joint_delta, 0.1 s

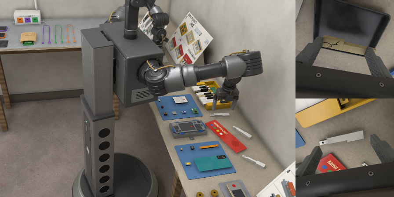R joints 110 26 -127 106 -59 10 -86, 515 -229 54, 0 -1 -100, 95 -30 1, 98. L joints 115 45 -126 139 -65 -1 6, 370 296 70, 0 -1 -100, 12 -99 1, 85. Torso joints 683. Base. Camera -508 -1200 1071, 40 70 -60, 90 -44 8

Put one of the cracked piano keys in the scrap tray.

R500500500501500499501500 L491497497503499484499497 B500500500
